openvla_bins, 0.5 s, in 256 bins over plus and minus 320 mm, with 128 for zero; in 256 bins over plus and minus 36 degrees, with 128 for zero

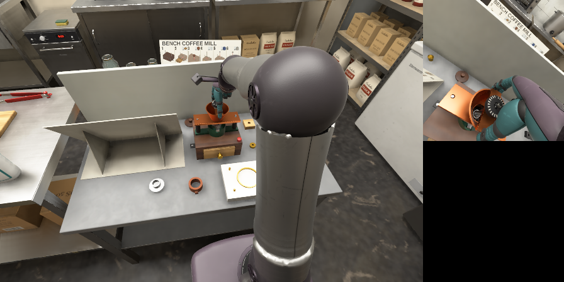R 24 -132 770, -4 68 73, -14 -73 67, 88, tips 15 -5 125, 24 99 126, 6 97 125, -10 43 56, -22 42 51. Base. Head -9 50. Camera 1484, 0 -64 -77

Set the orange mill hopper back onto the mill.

128 131 131 133 131 127 193 128 128 128 128 128 128 128 128 128 128 128 128 128 128 128 128 128 128 128 128
